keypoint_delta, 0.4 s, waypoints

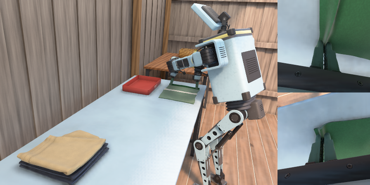R 542 621 1896, 2 100 -1, -37 0 -93, 4. L 326 619 1991, -19 98 7, -37 0 -93, 4. Base. Camera 636, 1 34 94, 100 -4 0

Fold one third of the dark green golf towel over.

R500499498498500494501500502 L498499497502501503499501495 B500500500
